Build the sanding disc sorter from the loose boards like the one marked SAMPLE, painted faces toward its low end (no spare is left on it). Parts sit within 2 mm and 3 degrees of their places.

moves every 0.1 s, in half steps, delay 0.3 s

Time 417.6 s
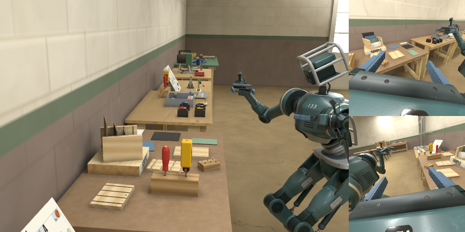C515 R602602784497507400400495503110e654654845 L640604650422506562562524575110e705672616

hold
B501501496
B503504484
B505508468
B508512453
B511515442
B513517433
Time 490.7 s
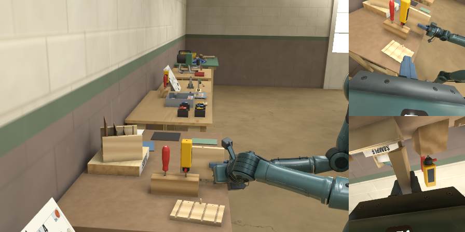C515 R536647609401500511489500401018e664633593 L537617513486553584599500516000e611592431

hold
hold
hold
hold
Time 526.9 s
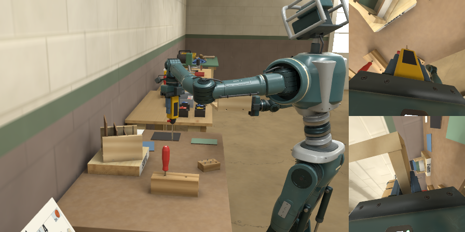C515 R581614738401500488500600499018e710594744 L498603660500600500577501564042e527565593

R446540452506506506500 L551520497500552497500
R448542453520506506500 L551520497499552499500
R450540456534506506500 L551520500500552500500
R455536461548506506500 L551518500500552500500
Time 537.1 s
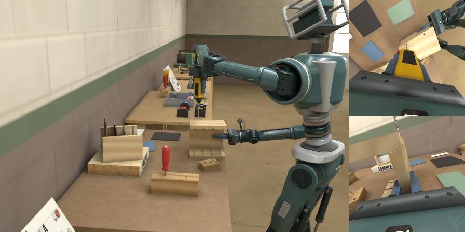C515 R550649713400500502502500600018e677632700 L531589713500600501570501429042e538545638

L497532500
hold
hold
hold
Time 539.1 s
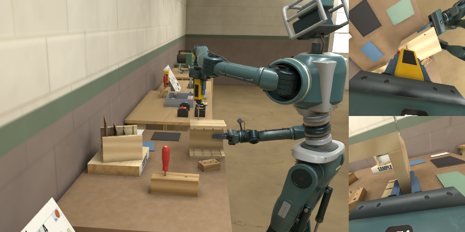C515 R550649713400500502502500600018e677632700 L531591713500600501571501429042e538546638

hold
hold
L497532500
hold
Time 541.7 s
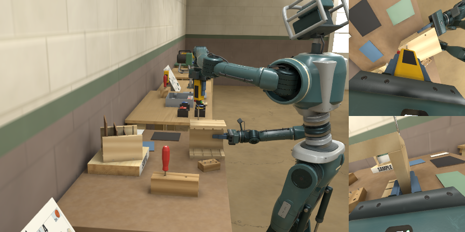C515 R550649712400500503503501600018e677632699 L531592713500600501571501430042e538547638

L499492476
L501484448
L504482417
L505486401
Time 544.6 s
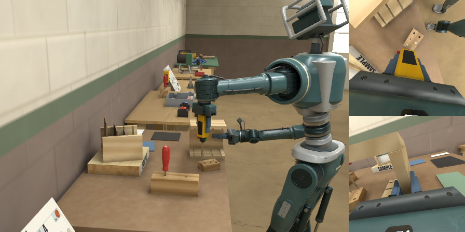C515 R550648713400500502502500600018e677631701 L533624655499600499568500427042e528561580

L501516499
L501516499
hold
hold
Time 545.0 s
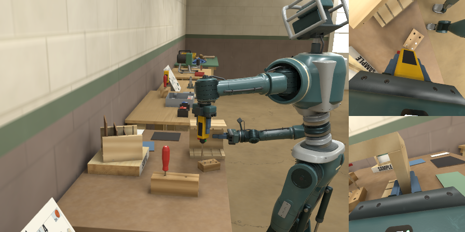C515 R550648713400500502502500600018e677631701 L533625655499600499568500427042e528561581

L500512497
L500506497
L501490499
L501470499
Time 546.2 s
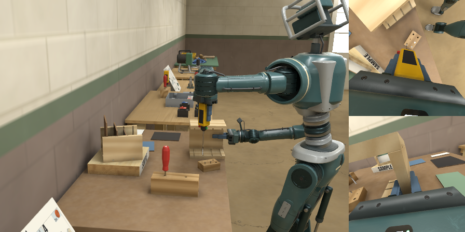C515 R550648713400500502502500600018e677631701 L534608658499600499568500427042e527556583

L517412548e502460558
L519426558500498500500e504464566
L523456576e509470579
L527484592
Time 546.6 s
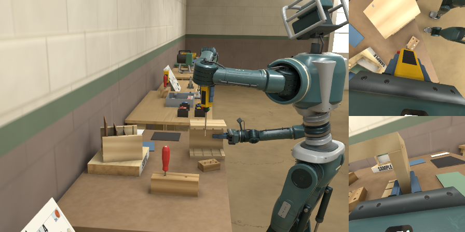C515 R550648713400500502502500600018e677631701 L537588667499600499568500427042e527547594

L531500599503498500500
L533504603
L531506602
L530504597
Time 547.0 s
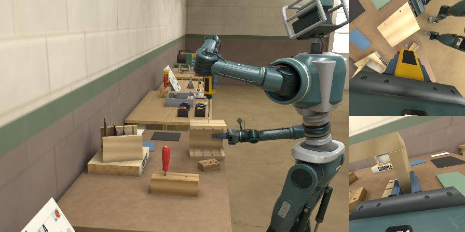C515 R550648713400500502502500600018e677631701 L542577683500600499569499428042e529540611

L526504582
L519502558
L509500531
hold
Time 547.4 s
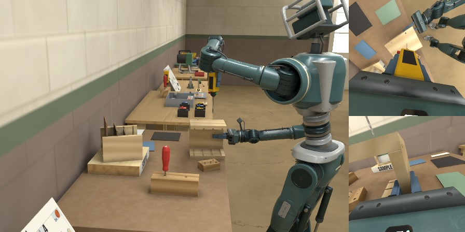C515 R550648713400500502502500600018e677631701 L549579704500600500570499428042e536540632

hold
hold
L504502499
L508504500
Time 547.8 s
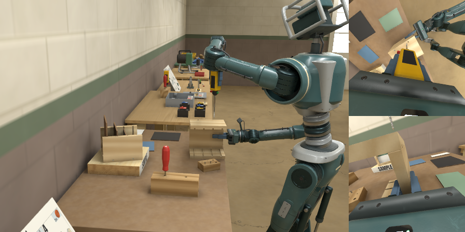C515 R550648713400500502502500600018e677631701 L552579712500600500570500428042e540539639

L510508501
L510510501
L508512500
L506512500
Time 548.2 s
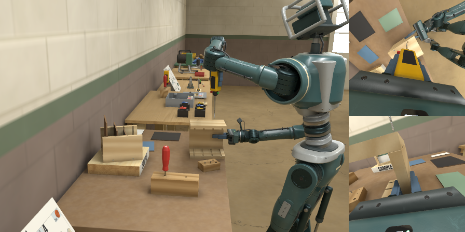C515 R550648713400500502502500600018e677631701 L552580712500600500570500428042e540540639

L501514499
L500516500
L500514500
L501510499
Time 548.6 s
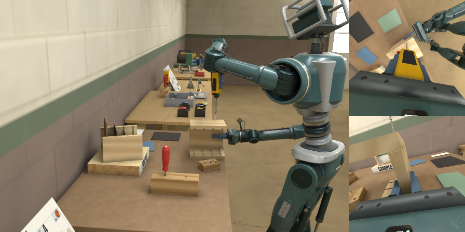C515 R550648713400500502502500600018e677631701 L554583712500600500569500428042e540541639

L501506499
hold
hold
hold
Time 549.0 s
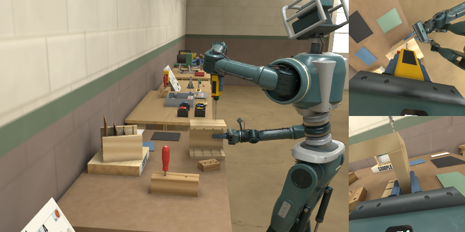C515 R550648713400500502502500600018e677631701 L554586713500600500570500428042e539543639

L501500499
L501504499
L500510500
L500512500
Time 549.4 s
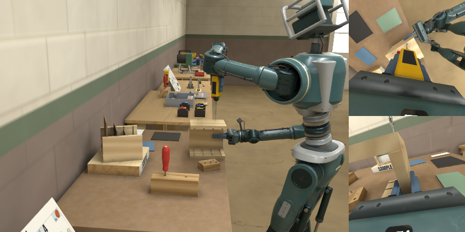C515 R550648713400500502502500600018e677631701 L554587712500600500570500428042e539543639

L500516500
L500522500
L499524499
L499528499
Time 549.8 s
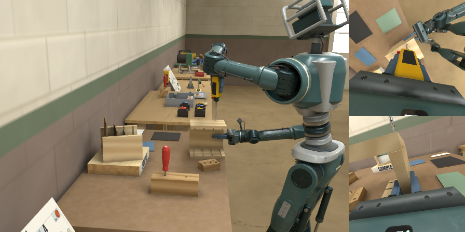C515 R550649713400499502502500600018e677631700 L554588713500600501570500428042e539544639

hold
L499528499
L499530499
hold
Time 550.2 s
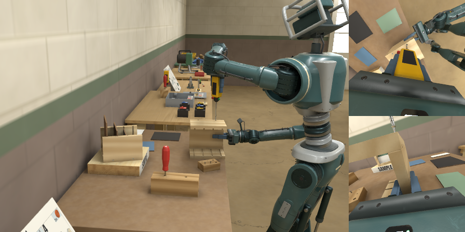C515 R550649713400499502502500600018e677631700 L554588713500600501570501428042e539544639

hold
hold
hold
L497528500500500500500
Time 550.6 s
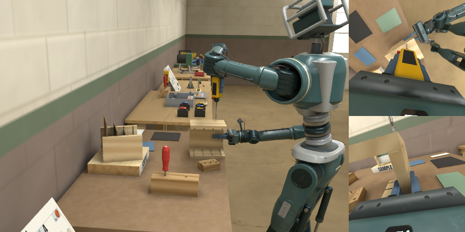C515 R550649713400499502502500600018e677632700 L554588712500600501570500429042e539544639

L497528500
hold
L499528501
L500528500
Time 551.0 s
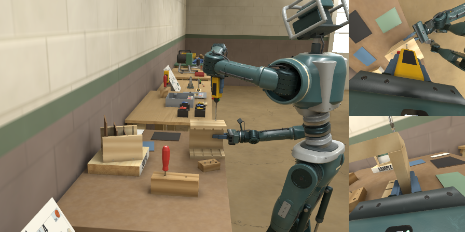C515 R550649713400499502502500600018e677632700 L554588712500600501570500429042e539544639

L500528500
L497530500
hold
hold
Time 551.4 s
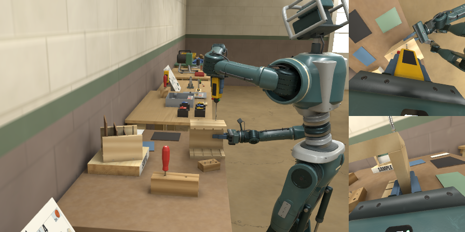C515 R550649713400499502502500600018e677632700 L554589712500600500571500429042e539545639

hold
L500528500
L500530500
hold
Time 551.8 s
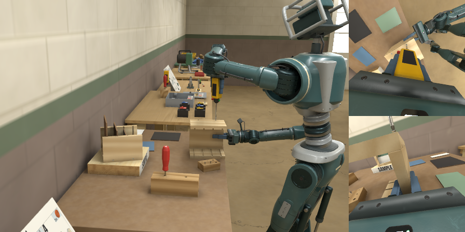C515 R550649713400499502502500600018e677632700 L554589712501600500571500429042e539545639

hold
hold
L497528500
L497530500
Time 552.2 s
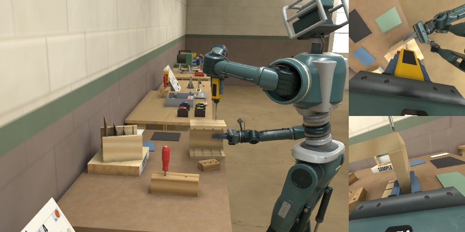C515 R550648713400499502502500600018e676632699 L554590712500600501571500429042e539545639

hold
hold
hold
L500530500
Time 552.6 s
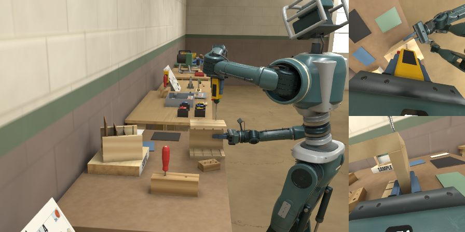C515 R550648713400499502502500600018e677632699 L554590712501600501571500429042e539545639

hold
hold
L497530500
hold
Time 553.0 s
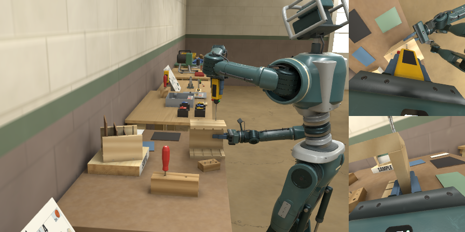C515 R550648713400499503503500600018e677632699 L554590712501600501571500429042e539545639

hold
L499530501
hold
hold
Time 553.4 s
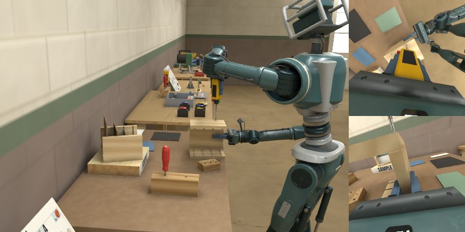C515 R550648713400499503503500600018e676632699 L554591712501600501571500430042e538545639

hold
L499530499
hold
hold
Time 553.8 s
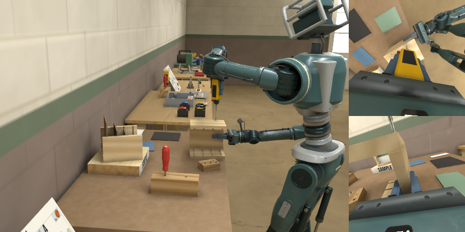C515 R550648713400499503503500600018e676632699 L554591712501600500571500430042e539546639

L499530501
hold
hold
hold
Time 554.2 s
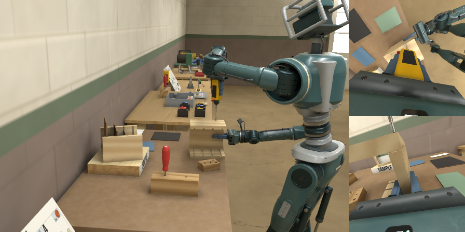C515 R550648713400499503503500600018e677632699 L554591712501600501571500430042e538546639

hold
hold
L499530499
hold
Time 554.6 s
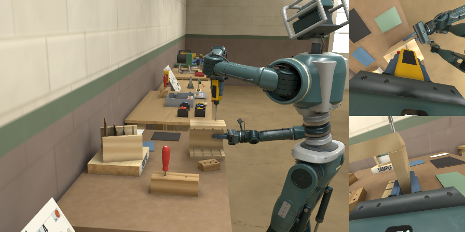C515 R550648713400499503503500600018e677632699 L554592712501600500571500430042e538546639

hold
hold
L499530501
hold
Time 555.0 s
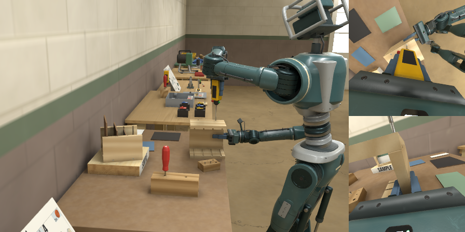C515 R550648713400499503503500600018e676632699 L554592712501600501571500430042e538546639

hold
hold
hold
hold
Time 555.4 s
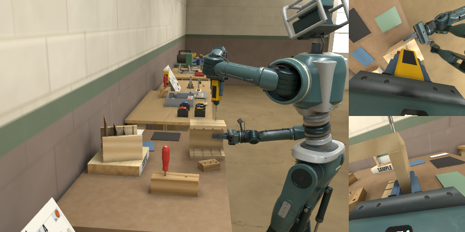C515 R550648713400499503503501600018e676632699 L554592712501600501572500430042e538546639

L500524500
L499514499
L499498493
L496484482
L493476453
L488476424
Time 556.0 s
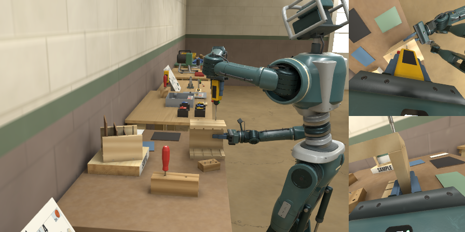C515 R550648713400499503503500600018e677632699 L554592712501600500571500430042e538546639

L484482408499502501500
L484488402
L490494436
hold
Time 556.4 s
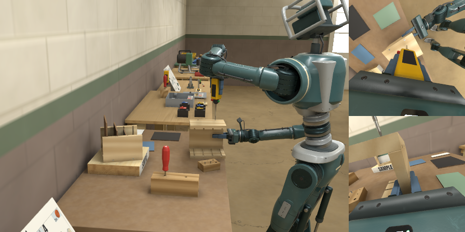C515 R549648713400500501501500600018e677631701 L552589704500600501570501429042e534545631

L501498499
R501498501497500500500 L497496466
R501496499494500500500 L488494421
R501488496483502500500 L481502400500502500500
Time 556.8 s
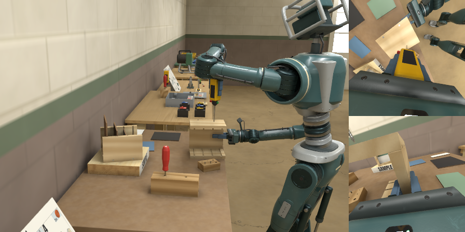C515 R550648713400500502502500600018e677631700 L550587690500600501569501428042e530545618

R501478493467502504500 L484518402
R500474492452502506500 L488544418
R500476489441502506500 L491568432
R500484483435500506500 L491584441
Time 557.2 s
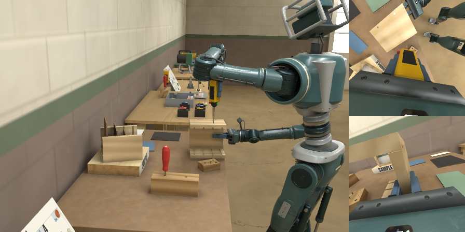C515 R550648713400501503503505600018e677631701 L547587678499600501569501428042e527546606

R499486482436500507500 L491588443
R499490482435500506500 L493588445e510528439
R500490483435500506500 L493582448500502500500
R500492483435500506500 L494566460
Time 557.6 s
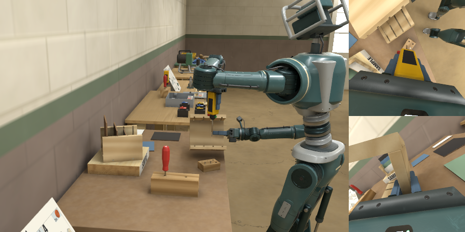C515 R550644710400500504504544590018e678632700 L544601662500600500568500427042e527553589

R499494484435500506500 L497544472
R499496484438500506500 L499520487
R500496486436500507500
R501496484435500506500
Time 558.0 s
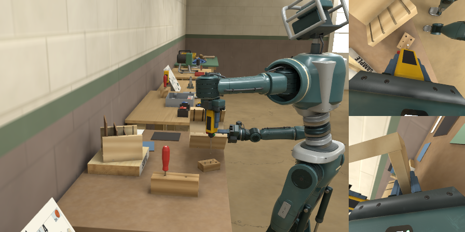C515 R549643707400499506503581558018e678632697 L542618652500600500568500427042e529559578

R501496484435498506500 L501496499
R500494483439498507500
R499494484439500507500
R499496484436500507500
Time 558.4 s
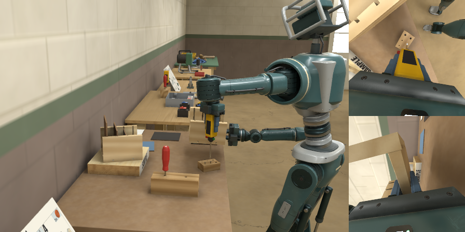C515 R549643703400499507500599514018e678633694 L542621651500600500568500427042e529560576

R499496484436500507500
R500496483438500509500e499498490
R500496483439500507500e499498493
R500498483439500507500e499498501
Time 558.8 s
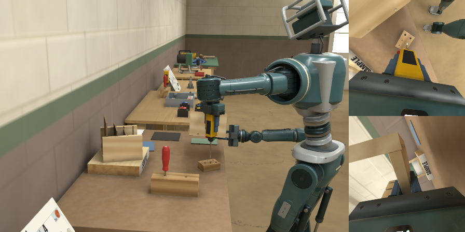C515 R549643700400499508497594467018e678633691 L542621650500600500568500427042e529560576

R499500482436500507500e497500508
R499502482438500509500e497500514
R500502483441500509500e497498517
R500502483443500509500e496498518
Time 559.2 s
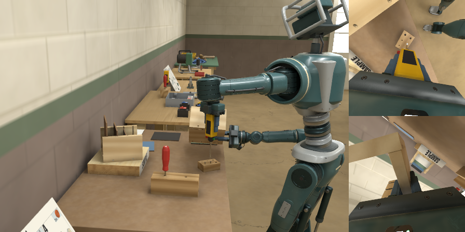C515 R548644697400499510492568427018e677633688 L542621650500600500568500427042e529560576

R500504486446500509500e496498518
R500510489459500507500e493498524
R501514493472498506500e493496530
R500510497484498504500e493496530
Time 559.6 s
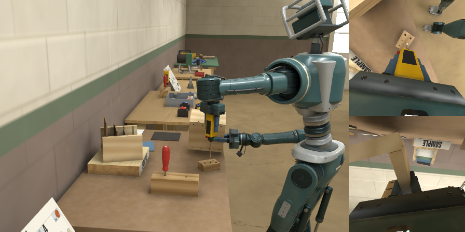C515 R548645693401499511489527404018e677633689 L542621650500600500568500427042e529560576

R501506499494500503500e494496523
R501502499500500503500e496498513
R500496500501500504500e497498508
Re497498508
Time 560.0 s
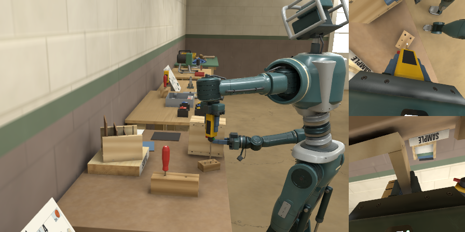C515 R548649692401499511489502401018e675633693 L542621650500600500568500427042e529560576

Re499498507
R501496499e499500507
Re500500506
Re500498506
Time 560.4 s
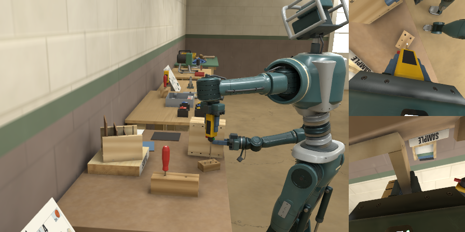C515 R548649692401499512488500401018e675632694 L542621650500600500568500427042e529560576

Re499498507
Re499498507
Re499500507
Re499498507
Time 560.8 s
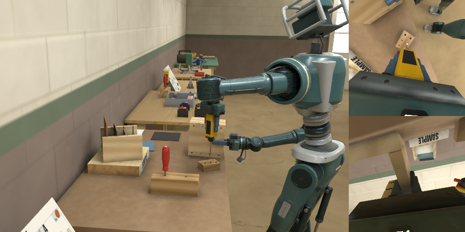C515 R548650692401499512488500401018e675632694 L542621650500600500568500427042e529560576

Re499498507
Re499498507
Re499500507
Re499500507 L501500501
Re499498507 L503504500
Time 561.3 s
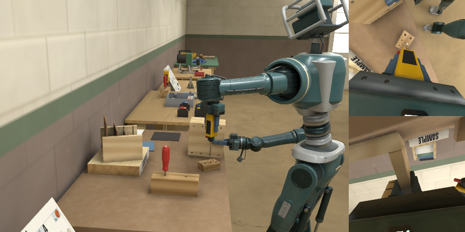C515 R548650692401499512488500401018e675632694 L542621650500600500568500427042e529560576

Re500498506 L504508501
Re500498506 L504510501
Re499500507 L504510501
Re499500507 L503510500
Re499498507 L501512499
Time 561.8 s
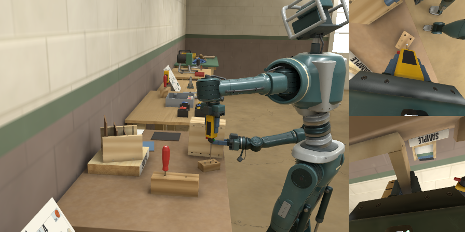C515 R548650692401499512488500401018e675632694 L543623651500600500568500427042e529560576

Re499498507 L501514499
Re499498507 L501518499
Re500500506
Re500500506 L500516497
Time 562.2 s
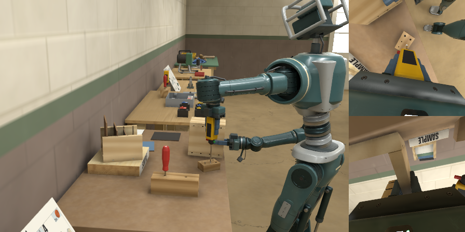C515 R548649692401499512488500401018e675632694 L543625651500600500568500427042e529561577

Re500500506 L500516497500500500500
Re500500506
Re500500506 L500512497
Re499498507 L500504497
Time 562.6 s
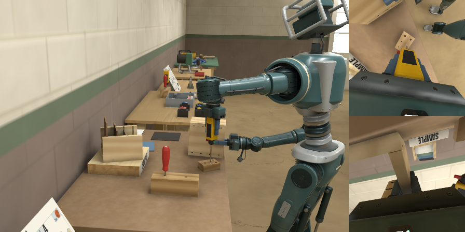C515 R548649692401499512488500401018e675632694 L543625651499600500568501427042e529561577

Re499498507 L501486499
Re499498507 L501464499
Re499498507 L500442503
Re499498507 L500432506
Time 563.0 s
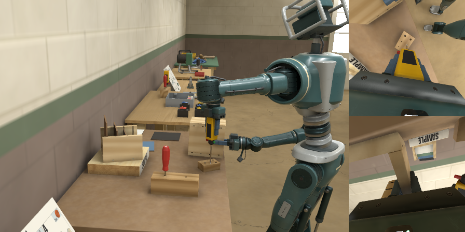C515 R548650692401499512488500401018e675633694 L543625651499600500568500427042e529561577

Re499498507 L496420516
Re499498507 L490408524
Re499498507 L490396527
Re499498507 L493390524501500499500
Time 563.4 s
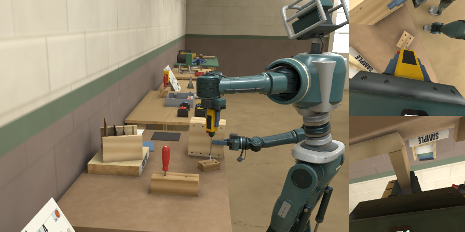C515 R548649692401499512488500401018e675633694 L543614652499600500568500427042e529558577

Re499498507 L494390520
Re499500507 L492398525
Re499500507 L485424544
Re500498506 L476452564500498500500
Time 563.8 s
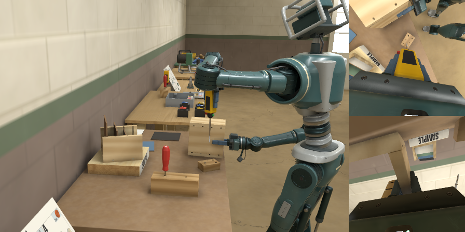C515 R548649692401499512488500401018e675632694 L541592657500600500568500427042e528550583

Re499498507 L468482584
Re499498507 L462498598
Re499500507 L461506602500498503500
Re499500507 L464506596
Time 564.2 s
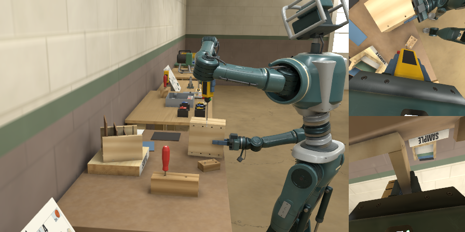C515 R548649692401499512488500401018e675632694 L537578667500600500569500427042e527543593

Re499498507 L471506578501498501500
Re499498507 L479504552
Re499498507 L489502525
Re499500507
